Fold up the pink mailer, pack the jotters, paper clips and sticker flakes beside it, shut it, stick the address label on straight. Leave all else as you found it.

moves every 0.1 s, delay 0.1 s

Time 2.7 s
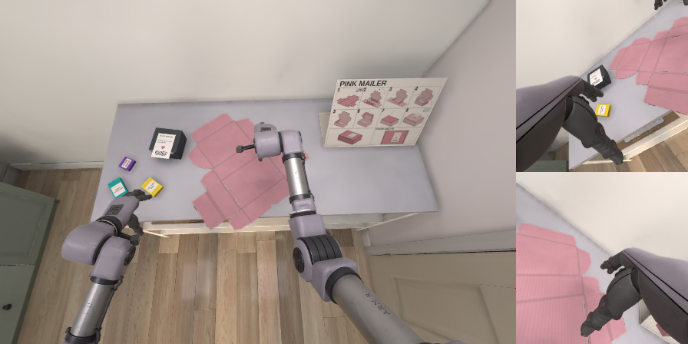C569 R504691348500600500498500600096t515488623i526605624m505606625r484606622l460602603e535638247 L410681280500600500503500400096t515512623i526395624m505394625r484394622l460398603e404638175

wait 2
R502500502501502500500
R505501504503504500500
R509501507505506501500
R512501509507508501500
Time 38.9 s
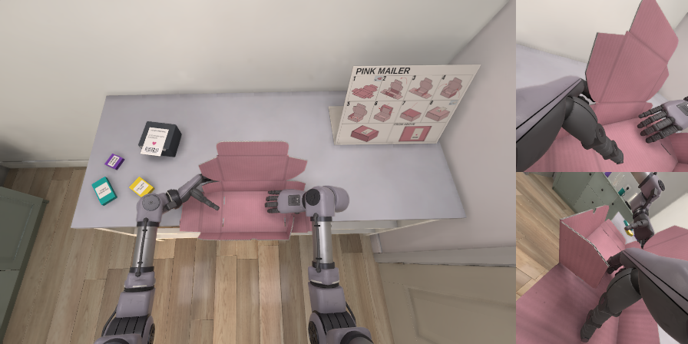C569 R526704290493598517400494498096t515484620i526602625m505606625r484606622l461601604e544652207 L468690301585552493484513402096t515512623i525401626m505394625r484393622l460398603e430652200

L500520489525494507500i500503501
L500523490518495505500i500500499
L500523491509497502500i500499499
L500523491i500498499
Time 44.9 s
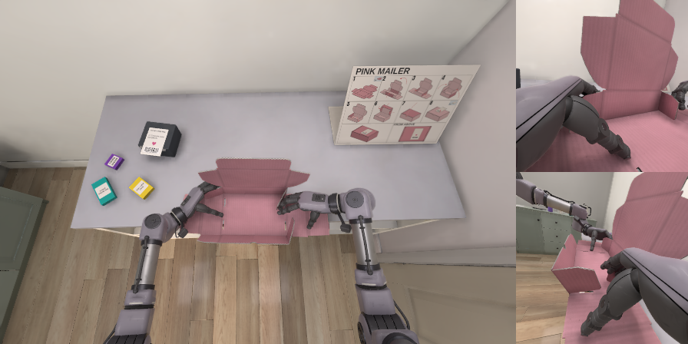C569 R530696277460587470413475542096t515488623i526605625m505606625r484606622l461601604e567653204 L468700298581557516490540409096t527511624i525403626m505396625r484397622l461400604e430652195

R475502513
R487501512500499500500l499503499
R496496501498500499500
R501481492495503499500l499503498 Li500502501
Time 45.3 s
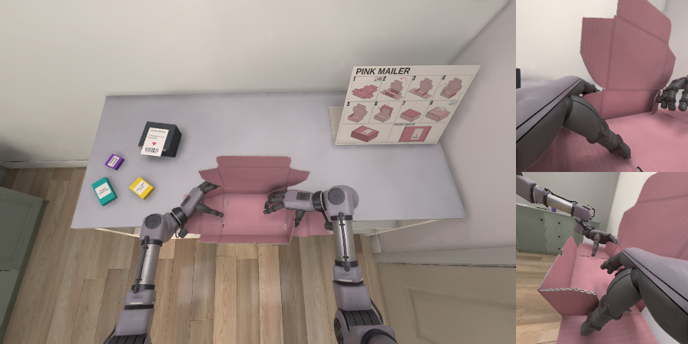C569 R522696281461587470412475540096t515488623i526605625m505606625r484606622l461601604e559654208 L468700298581557515490540409096t527511624i525402626m505396625r484397622l461400604e430652195

R501466488492507499500l500501500
R502458486489510499500 Li500503501
R504461484486513501500
R510475484485519506500 Li500503500
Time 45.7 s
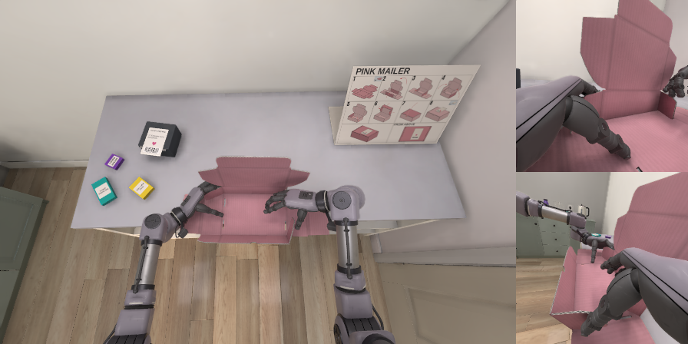C569 R522682277459584464417482553096t515488623i526605625m505606625r484606622l460602603e560654202 L468700298581557516490540409096t527511624i525401626m505396625r484397622l461400604e430652195

R515489484485525511500 Li500502500
R518496485485528513500 Li500500499
R518496487486528514500 Li500499500
R519496489486528514500 Li500500501
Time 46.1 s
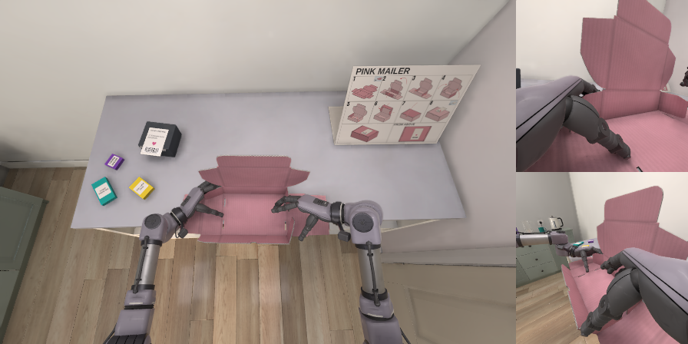C569 R527675272435568467443486581096t515488623i526605625m505606625r484606622l460602603e580649185 L468700298581557515490540409096t527510624i525402626m505396625r484397622l461400604e430652195

R520497489486527514500 Lt476508495i500502501
R521500488486527514500
R523506483487527515500
R524517473488525516500
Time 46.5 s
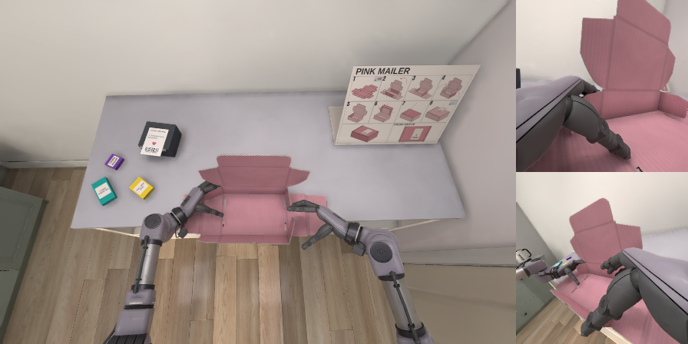C569 R534674268413548485481496598096t515488623i526605625m505606625r484606622l460602603e595638170 L468700298581556516490540409096t527511624i525401626m505396625r484397622l461400604e430652195

R525526465489523517500
R524530464491520516500
R522528466492518514500 Lt476507495
R522527466492518515500
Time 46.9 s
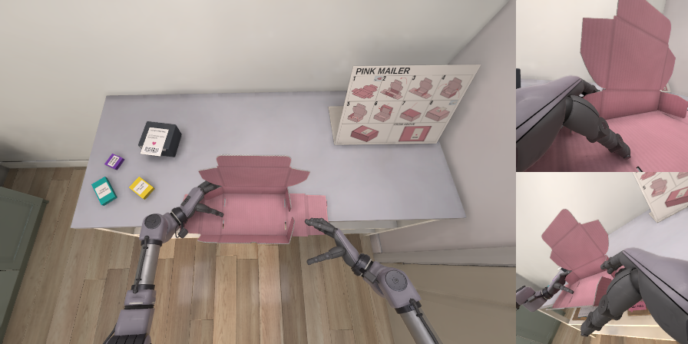C569 R544683256404526509511509599096t515488623i526605625m505606625r484606622l460602603e605625160 L468700298581556516490540409096t527510624i525401626m505396625r484397622l461400604e430652195

R523528465492519516500
R521533471493518514500 Lt476507496
R515540483495512510500
R508545493497506506500 Lt476507496
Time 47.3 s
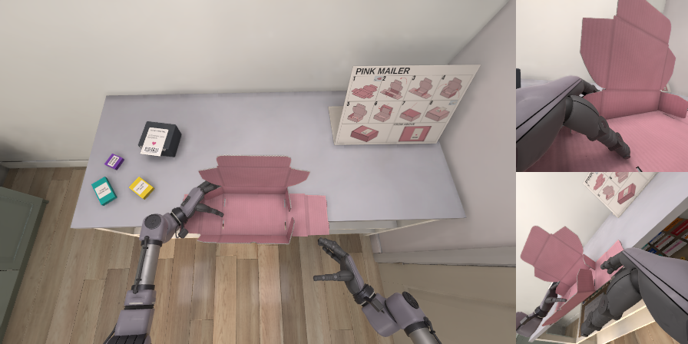C569 R552695245406509531533524591096t515488623i526605625m505606625r484606622l460602603e601627157 L468700298581556516490540409096t527510624i525401626m505396625r484397622l461400604e430652195

R504545500
R502533501
R501516500 Lt476506496
R501504498
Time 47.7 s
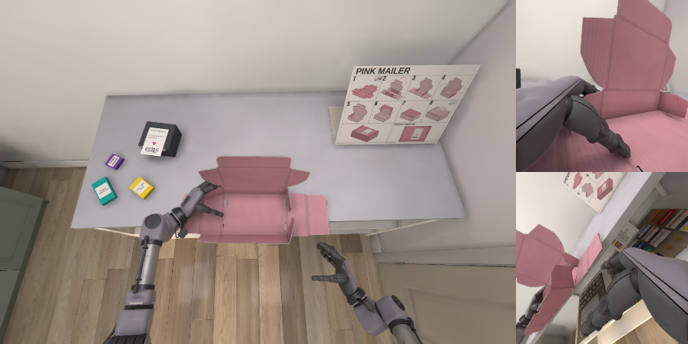C569 R554711245406506534535526590096t515488623i526605625m505606625r484606622l460602603e593635163 L468700298581557516490540409096t527510624i525401626m505396625r484397622l461400604e430652195

hold
Li500502500
hold
R501500498500501500500 Li500501500
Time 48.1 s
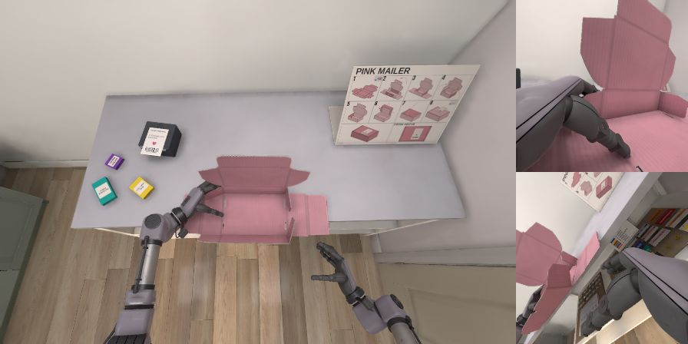C569 R554711245406506534535527590096t515488623i526605625m505606625r484606622l460602603e593635163 L468700298581557516490540409096t527510624i525402626m505396625r484397622l461400604e430652195

R501500499 Lt476506496
R501500499500500500500 Li500502501
Lt476505496
Li500504501
